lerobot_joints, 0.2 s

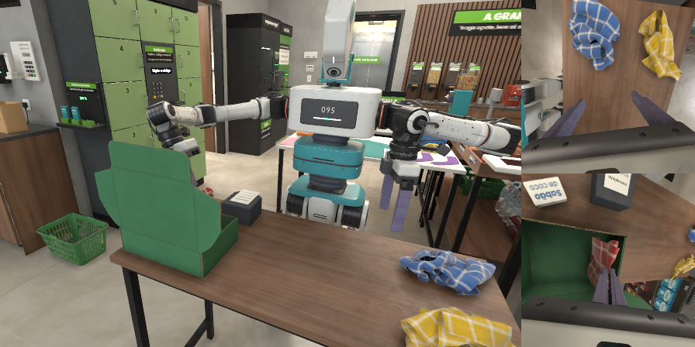R joints 81 45 -67 63 99 -93 18, 577 -282 181, 2 39 -92, -2 92 39, 4. L joints 86 55 -76 110 92 -101 -19, 430 252 182, 0 0 -100, 96 27 0, 110. Torso joints 407. Base. Camera 1186 205 558, -85 -38 -36, -42 91 2
{"right_j1.pos": 81.1, "right_j2.pos": 44.7, "right_j3.pos": -67.3, "right_j4.pos": 63.2, "right_j5.pos": 98.7, "right_j6.pos": -93.3, "right_j7.pos": 18.1, "right_grip.pos": 3, "left_j1.pos": 86.1, "left_j2.pos": 54.5, "left_j3.pos": -76.0, "left_j4.pos": 110.0, "left_j5.pos": 91.5, "left_j6.pos": -100.9, "left_j7.pos": -18.9, "left_grip.pos": 86, "t1.pos": 407.0, "forward.pos": 0.0, "left.pos": 0.0, "turn_left.pos": 0.0}

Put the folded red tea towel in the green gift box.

{"right_j1.pos": 79.3, "right_j2.pos": 46.4, "right_j3.pos": -66.4, "right_j4.pos": 62.1, "right_j5.pos": 99.3, "right_j6.pos": -92.1, "right_j7.pos": 15.1, "right_grip.pos": 0, "left_j1.pos": 86.1, "left_j2.pos": 54.5, "left_j3.pos": -76.0, "left_j4.pos": 109.9, "left_j5.pos": 91.5, "left_j6.pos": -100.9, "left_j7.pos": -18.9, "left_grip.pos": 86, "t1.pos": 407.0, "forward.pos": -0.2, "left.pos": 0.0, "turn_left.pos": 0.0}
